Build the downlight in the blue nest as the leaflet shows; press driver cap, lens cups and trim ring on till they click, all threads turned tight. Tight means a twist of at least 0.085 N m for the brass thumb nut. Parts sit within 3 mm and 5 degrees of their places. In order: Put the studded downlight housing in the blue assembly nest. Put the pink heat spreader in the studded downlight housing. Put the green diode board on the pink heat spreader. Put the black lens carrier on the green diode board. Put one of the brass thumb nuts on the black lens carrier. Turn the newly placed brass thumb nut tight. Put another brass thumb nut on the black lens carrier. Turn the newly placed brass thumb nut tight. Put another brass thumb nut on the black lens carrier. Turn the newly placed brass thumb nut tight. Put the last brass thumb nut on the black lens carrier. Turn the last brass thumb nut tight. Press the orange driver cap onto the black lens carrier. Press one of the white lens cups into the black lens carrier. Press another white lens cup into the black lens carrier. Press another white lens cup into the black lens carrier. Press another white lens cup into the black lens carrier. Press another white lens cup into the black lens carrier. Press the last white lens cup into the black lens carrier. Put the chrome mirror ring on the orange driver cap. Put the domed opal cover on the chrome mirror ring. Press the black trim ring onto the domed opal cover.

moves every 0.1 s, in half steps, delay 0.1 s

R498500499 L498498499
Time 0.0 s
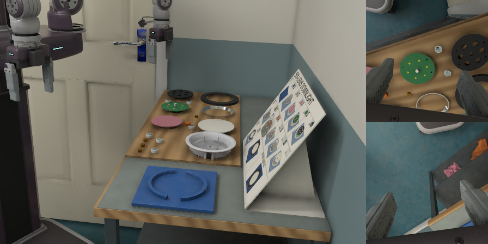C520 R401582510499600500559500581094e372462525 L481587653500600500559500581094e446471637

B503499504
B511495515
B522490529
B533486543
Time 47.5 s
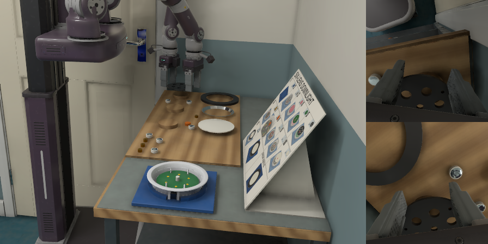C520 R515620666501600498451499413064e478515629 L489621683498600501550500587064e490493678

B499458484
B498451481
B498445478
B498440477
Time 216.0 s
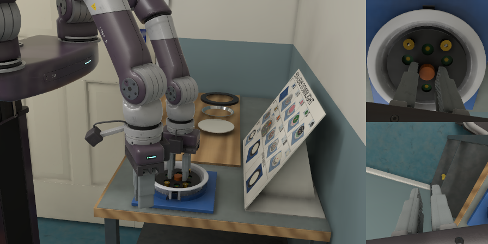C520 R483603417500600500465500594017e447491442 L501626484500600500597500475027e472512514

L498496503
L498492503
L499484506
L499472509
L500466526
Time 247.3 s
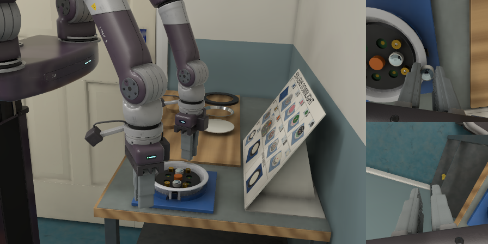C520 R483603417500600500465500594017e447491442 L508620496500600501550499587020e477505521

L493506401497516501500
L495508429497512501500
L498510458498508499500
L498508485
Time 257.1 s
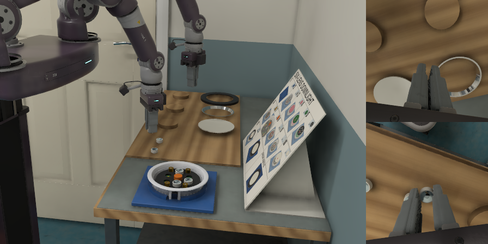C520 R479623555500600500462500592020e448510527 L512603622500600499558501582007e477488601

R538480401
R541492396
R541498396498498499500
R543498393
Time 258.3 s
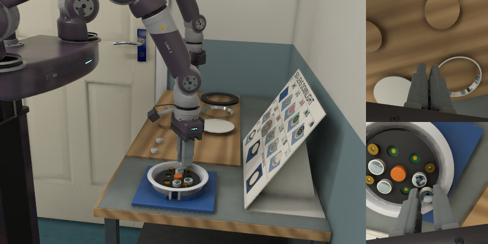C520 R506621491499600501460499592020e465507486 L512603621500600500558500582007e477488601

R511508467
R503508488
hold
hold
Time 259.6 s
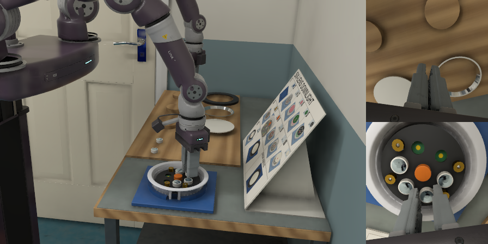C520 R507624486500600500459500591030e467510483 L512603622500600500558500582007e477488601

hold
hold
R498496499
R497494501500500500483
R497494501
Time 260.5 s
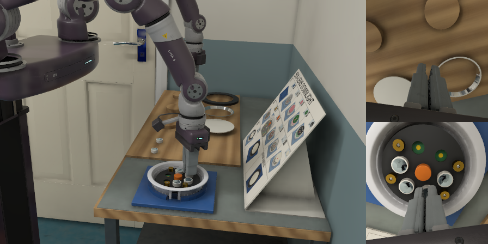C520 R508624486500600500459500591006e467510483 L512603622500600499558500582007e477488601

R498510499
R497512498
R497516498
R497518498
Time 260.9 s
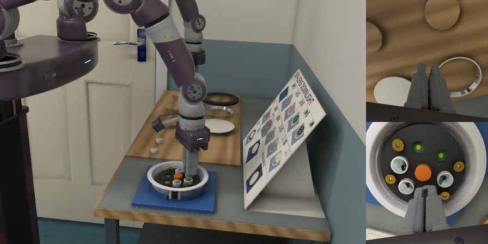C520 R507624486500600500459500591006e467511483 L511603622500600499558500582007e477488601

R499518497
hold
hold
L501498498
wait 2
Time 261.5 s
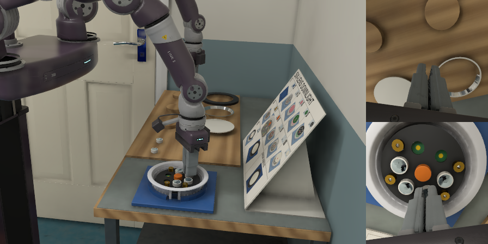C520 R507624486500600500459500591006e467511483 L511603622500600499558500582007e477488601

R498512496
R498504499
R498488499
R495470504
R487460525
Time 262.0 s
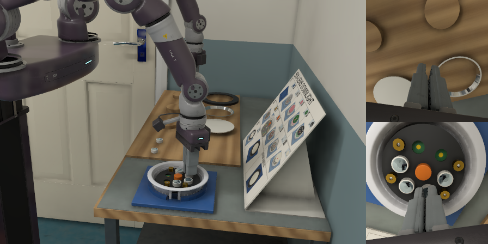C520 R508622487500600500459500591006e466508483 L512603621500600500558501582007e477488601

R479468548
R472486575
R465500594500500500533
R462506603
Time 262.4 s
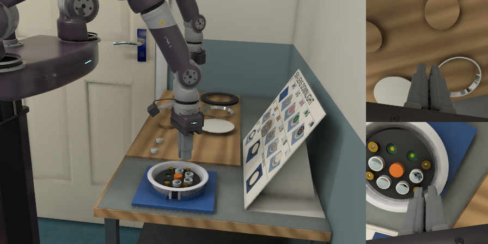C520 R502618502500600500459500591015e463504493 L512603622500600500558500582007e477488601

R459510607
R459510607
R460508605
R459508607
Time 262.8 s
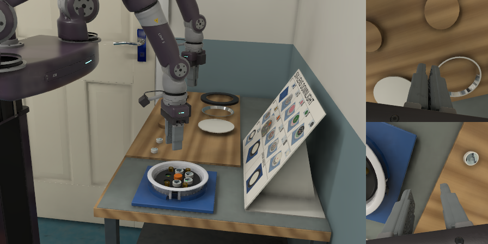C520 R494620525500600499460501591039e458505509 L512603622500600500558500582007e477488601

R460510605
R461510601
R465508594
R473504570
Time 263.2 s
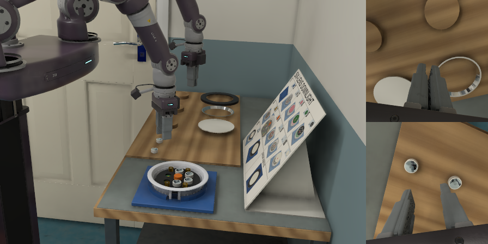C520 R487622547500600499459501591039e452510522 L512603622500600500558500582007e477488601

R482502548
R491502522
hold
hold
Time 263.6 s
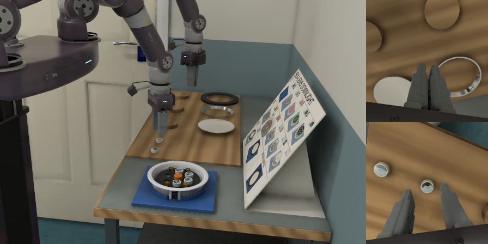C520 R485623554500600499459501591039e450512525 L512603622500600500558500582007e477488601

hold
R498508499502500501490
R498518499
R499528497
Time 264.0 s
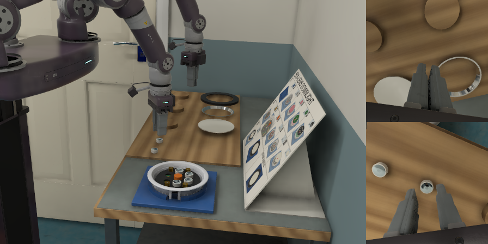C520 R485625554499600500459500591029e451514525 L512603622500600500558500582007e477488601

R501530498
R498524499
R497514498
hold
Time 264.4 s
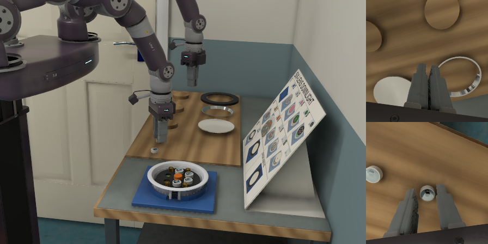C520 R485631554499600500459500591029e452518526 L512603622500600500558500582007e477488601

R498500499
hold
R498498499501500498487
hold
hold
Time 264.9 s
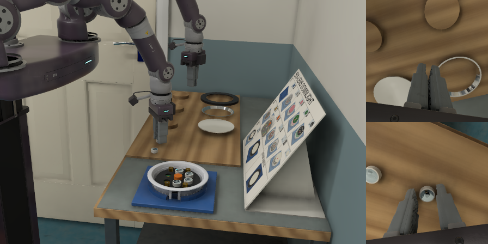C520 R485631553500600501459499591020e452518526 L512603622500600500558500582007e477488601

hold
hold
R498498499500500500495
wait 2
R497490498
R497478493
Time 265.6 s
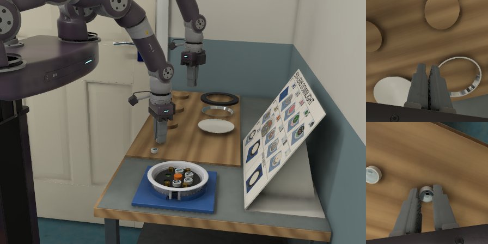C520 R485630553500600501459499591021e452518526 L512603622500600499558500582007e477488601

R500466477
R502458454
R505460428
R510468405
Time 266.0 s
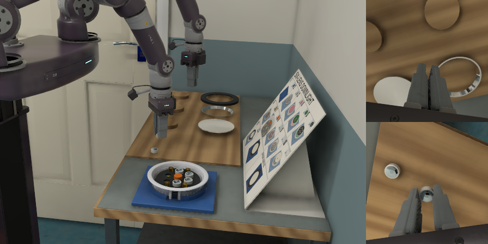C520 R486622545500600501459499591021e453508520 L512603622500600499558501582007e477488601

R510482389497500501500
R511492384
R510498381
R511500380
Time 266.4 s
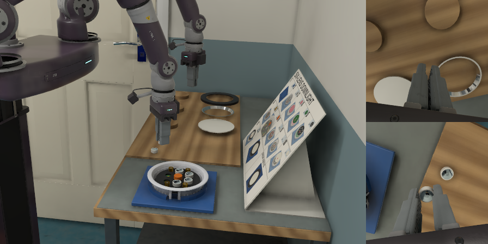C520 R489620521500600501459499591021e457502506 L512603622500600499558501582007e477488601

R511500380
R512500383
R510502381
R510502389
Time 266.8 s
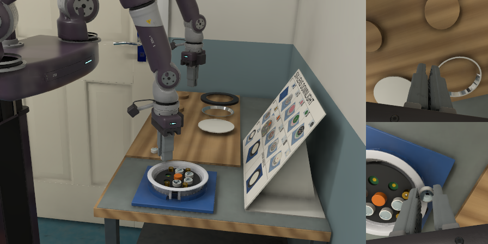C520 R491620495500600501459499591021e460501489 L512603622500600499558501582007e477488601

R509506406
R505510432
R503510462
R501508484
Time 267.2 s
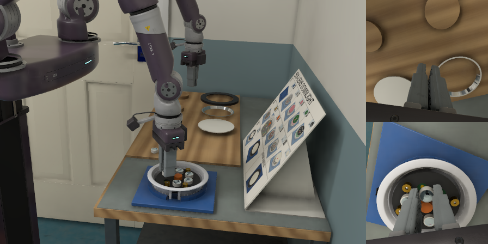C520 R493622481500600501459499591021e462502479 L512603622500600500558500582007e477488601

hold
R498500499
hold
hold
R497502498
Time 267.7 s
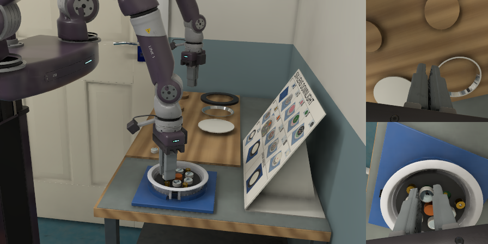C520 R493623480500600500459500591021e462503479 L512603622500600500558500582007e477488601

R497504498
R498504499
R497502501
R497502501
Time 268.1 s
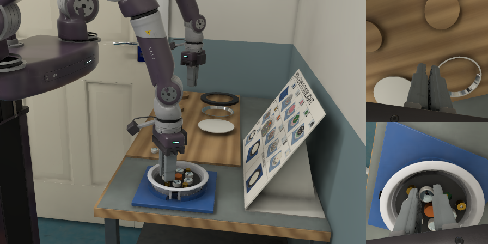C520 R493624480500600500459500591021e463504479 L512603622500600500558500582007e477488601

R497500498500500500510
R497500498500500500505
hold
R499498497
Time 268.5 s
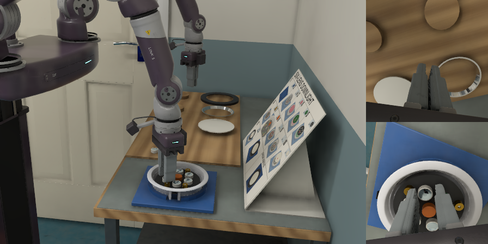C520 R493624480500600500459500591025e463504479 L512603622500600499558500582007e477488601

R498494499
R498494499501500498483
hold
hold
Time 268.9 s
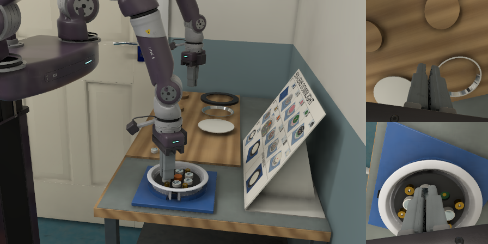C520 R493624480500600500459500591007e462503479 L512603622500600500558500582007e477488601

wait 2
R498502499
R498506499
R497508498
R496510500
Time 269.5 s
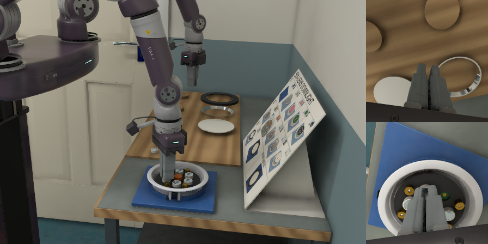C520 R493624480500600500459500591007e462504479 L512603622500600499558500582007e477488601

R496514500
R496518500
R496518500
hold
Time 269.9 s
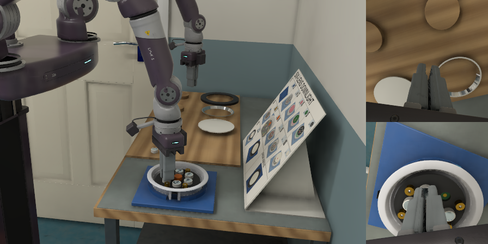C520 R493624480501600500459500591007e463504479 L511603622500600499558500582007e477488601

hold
R496512500
R496504500
R497488501
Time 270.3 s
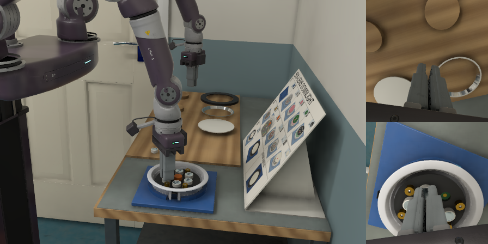C520 R493624480500600500459500591007e463504479 L512603622500600500558500582007e477488601

R494472506
R491462522500506500500
R487470544500512500500
R484486568500520500500
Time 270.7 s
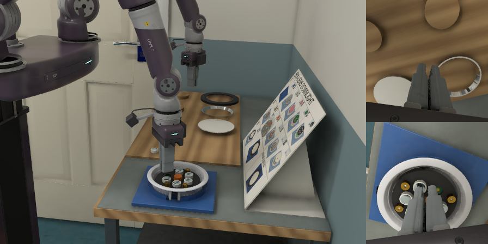C520 R492618485500600500463500593007e460498483 L512603622500600500558500582007e477488601

R480500589502526501532
R477510601502528501500
R478512604502528501500
R477512606502530501500
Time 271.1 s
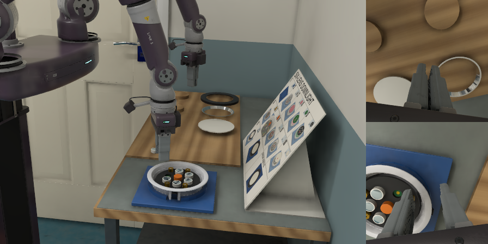C520 R488620506500600499483501599039e458500497 L512603622500600500558500582007e477488601

R475512605503530499500
R476510603503528499500
R477510594503526499500
R483508569503520499500
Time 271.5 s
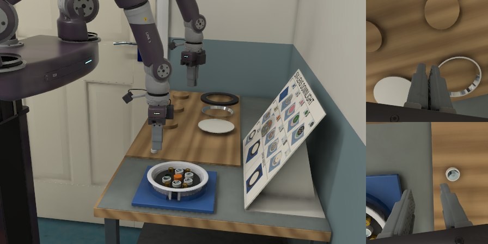C520 R483622528500600499504501600039e454503512 L512603622500600500558500582007e477488601

R490504546502512501500
R493502522502506501500
hold
R498498499
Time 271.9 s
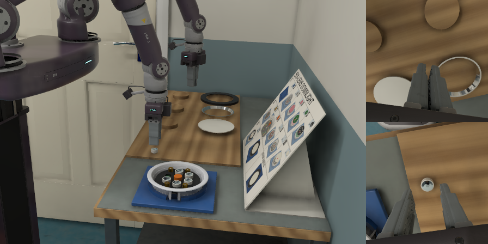C520 R482623534500600500510500599039e453505516 L512603622500600500558500582007e477488601

hold
R498500499501500498490
R498508499
R496518500500500500500
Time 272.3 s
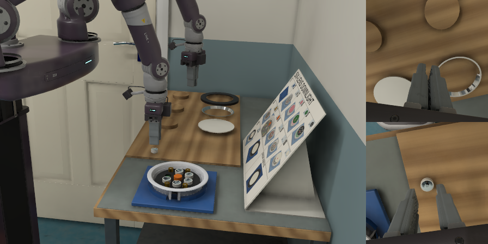C520 R482624534500600500510500599029e453505516 L512603622500600499558500582007e477488601

R496526500
R497530498
R498524499
R498514499
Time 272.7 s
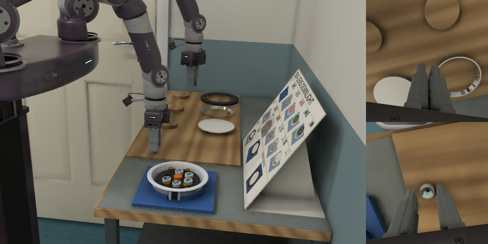C520 R482630534500600500510500599029e454511516 L512603622500600500558500582007e477488601

R498504499
hold
R497498498500500500487
hold
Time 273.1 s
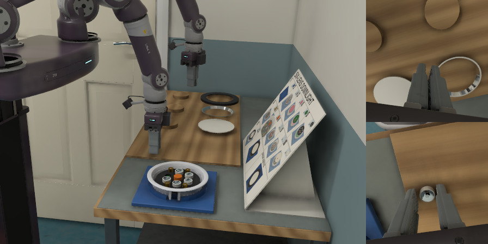C520 R482631534500600500510500599021e454511516 L512603622500600500558500582007e477488601

hold
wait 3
R498490499
R499480494
R504468479
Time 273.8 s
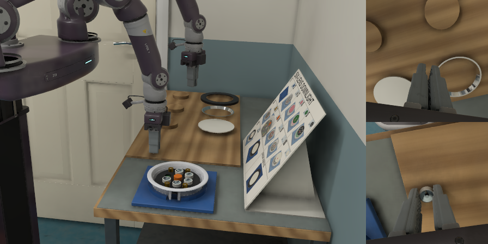C520 R482629534500600500510500599021e454510516 L512603622500600499558501582007e477488601

R509458459
R515460431500508500500
R521470409500518500500
R525482395498530499500
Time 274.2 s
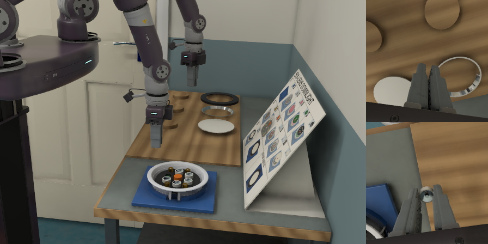C520 R485622523500600501514499599021e456502506 L512603622500600499558501582007e477488601

R526492391497540501500
R525498388497546501500
R523502394498546499500
R520506411498538499500
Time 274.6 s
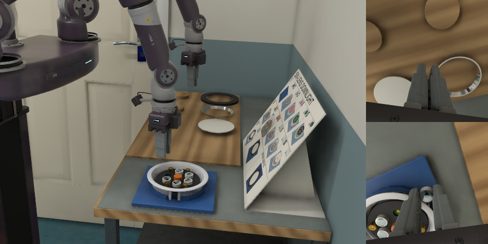C520 R491620500500600501543499590021e460501491 L512603622500600499558501582007e477488601

R514510436498528499500
R508510465498516499500
R501510487500506500500
hold
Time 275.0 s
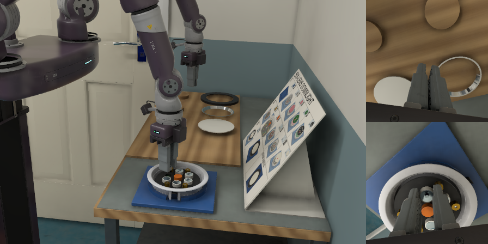C520 R493623489500600500558500582021e462503485 L512603622500600500558500582007e477488601

hold
hold
R497502493
R499504490
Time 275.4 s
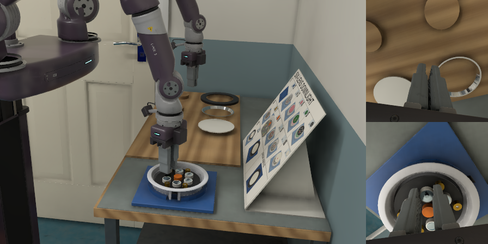C520 R493623488500600500558500581021e462503485 L512603622500600500558500582007e477488601

R498504492
R498502496
R498502499498500499500
R498500499498500499510
